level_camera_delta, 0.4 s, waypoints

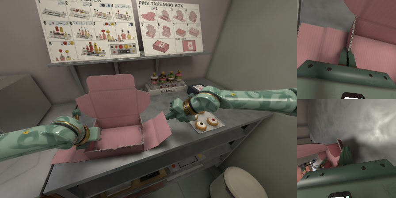R 90 359 350, -59 75 31, 77 63 -7, 0. L -251 412 276, -8 86 50, 99 0 16, 3. Base. Head -18 35. Camera 443, 0 57 82, 100 0 0

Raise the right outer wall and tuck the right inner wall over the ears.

R450473491513483493556 L500512503499500500502 B500500500
